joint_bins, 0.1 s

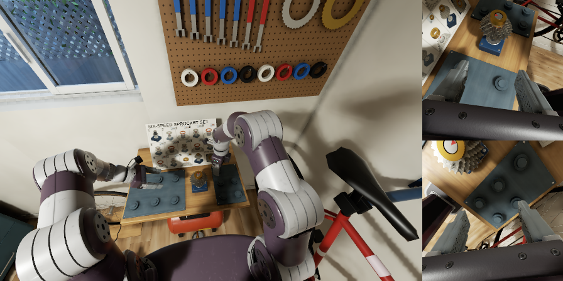R joints -10 23 30 88 -1 39 135, 465 -122 193, 0 -1 -100, 82 -58 1, 75. L joints 24 21 55 74 -122 -62 -147, 449 179 182, 15 -75 -65, -98 -19 -1, 72. Torso joints 855. Base. Camera 23 -11 845, 69 -10 -71, -15 -99 0

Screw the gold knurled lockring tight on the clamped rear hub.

done
